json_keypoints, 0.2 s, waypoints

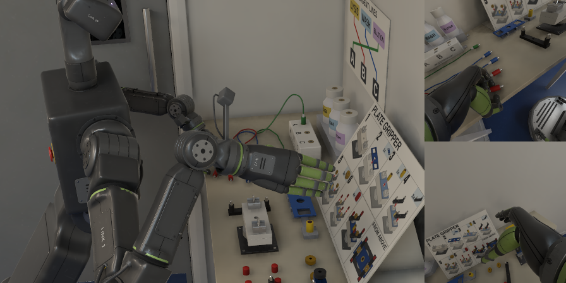R 369 -392 345, 67 51 -54, 63 -77 5, 96, tips 15 -12 123, 21 106 124, 4 106 125, -13 107 122, -28 104 102. L 358 207 -4, -16 -30 -94, -91 42 2, 11, tips 17 -28 106, 18 -65 107, 6 -44 74, -10 -40 66, -22 -39 59. Base. Camera -57 -1398 967, 22 86 -46, 96 -28 -6
{"right": {"points": [289.0, -453.7, 410.0, 332.3, -347.3, 342.4, 405.9, -436.7, 348.3], "thumb": [14.9, -12.0, 123.1], "index": [21.1, 105.6, 124.2], "middle": [3.9, 106.3, 125.3], "ring": [-12.5, 106.7, 121.6], "little": [-28.2, 104.3, 102.2]}, "left": {"points": [377.7, 243.3, 108.2, 344.0, 213.3, -4.1, 372.2, 200.2, -4.7], "thumb": [17.1, -28.4, 106.0], "index": [17.7, -65.4, 107.0], "middle": [6.3, -43.6, 73.9], "ring": [-9.5, -39.9, 66.1], "little": [-21.6, -39.4, 59.0]}, "base": [0.0, 0.0, 0.000]}

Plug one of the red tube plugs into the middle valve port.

{"right": {"points": [289.4, -453.5, 409.9, 332.6, -347.1, 342.2, 406.3, -436.5, 348.2]}, "left": {"points": [377.2, 243.6, 105.2, 343.1, 213.8, -7.0, 370.5, 201.0, -7.8], "thumb": [17.1, -30.9, 106.1], "index": [17.6, -63.4, 107.9], "middle": [6.3, -43.1, 73.9], "little": [-21.4, -39.4, 58.4]}, "base": [0.0, 0.2, 0.000]}
